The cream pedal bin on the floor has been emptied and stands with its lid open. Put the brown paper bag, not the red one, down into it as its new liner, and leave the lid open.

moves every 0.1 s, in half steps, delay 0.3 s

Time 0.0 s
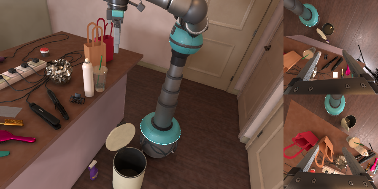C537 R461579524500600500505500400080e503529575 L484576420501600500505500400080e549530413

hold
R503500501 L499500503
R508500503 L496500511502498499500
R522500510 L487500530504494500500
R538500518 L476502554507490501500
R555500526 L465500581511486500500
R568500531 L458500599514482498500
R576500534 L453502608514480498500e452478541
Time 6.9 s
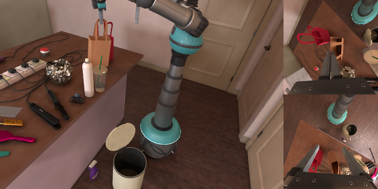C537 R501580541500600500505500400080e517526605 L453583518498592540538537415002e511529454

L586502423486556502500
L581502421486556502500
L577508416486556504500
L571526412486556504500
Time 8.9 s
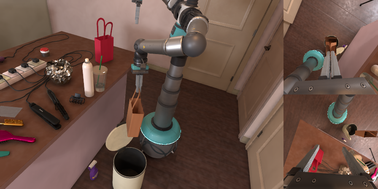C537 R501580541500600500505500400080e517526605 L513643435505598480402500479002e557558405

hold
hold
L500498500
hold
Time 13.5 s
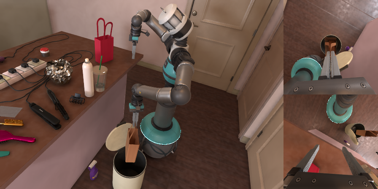C537 R501640541500600500505500400080e517587606 L514704433504598479402500482002e557619405

R500516500e502522499 L500516500e504526498
R500508500 L500508500
hold
hold
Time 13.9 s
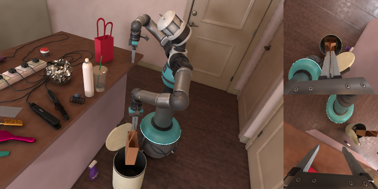C537 R501647541500600500505500400080e518594605 L514711433504598479402500482002e558626404

hold
hold
L500508500
L502518499
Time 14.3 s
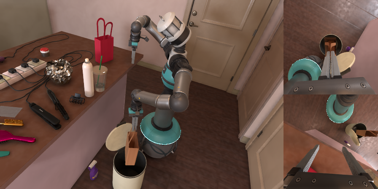C537 R501647541500600500505500400080e517594605 L514712433504598479402500482002e558626405

L504542500
L504566500
L504588498
L504602498e469544514
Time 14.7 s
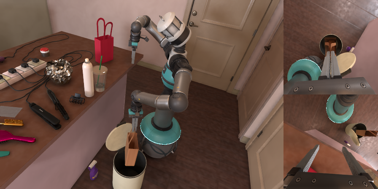C537 R501647541500600500505500400080e517594606 L514716433504598479402500482002e556627405

L503608501
L501610502
R500500500 L498608501
L500608500
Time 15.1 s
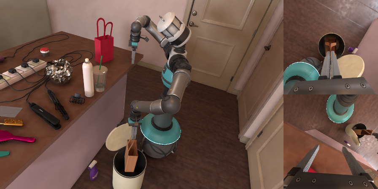C537 R501648541500600500505500400080e518594606 L515738433504598479402500482002e548636408

L498608501
L499608503
L501606502
L500604500
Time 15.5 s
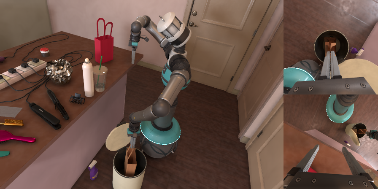C537 R501647541500600500505500400080e518594606 L515762433504598479402500482002e539649416

L497600499503500501500e484570564
L499592498
L499576498
L499562498498500501500
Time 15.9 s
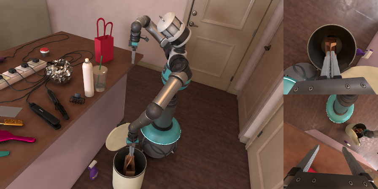C537 R501647541500600500505500400080e517594605 L515785433504598480402500482002e535665429

L498544496
L499530498
L499516498
L499506498
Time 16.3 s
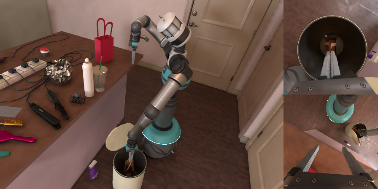C537 R501648541500600500505500400080e517594606 L515799433504598480402500482002e537677442

L499502498
hold
L500500500
hold
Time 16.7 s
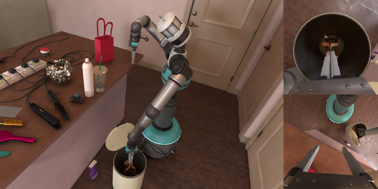C537 R501648541500600500505500400080e517594606 L515801433503598479402500482002e538680445

L500500500500500500534
hold
hold
hold
hold
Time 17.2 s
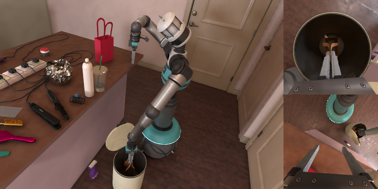C537 R501648541500600500505500400080e517594606 L515802433503598479402500482013e538680445

hold
L500498500
L498492501
L499482503500500500540
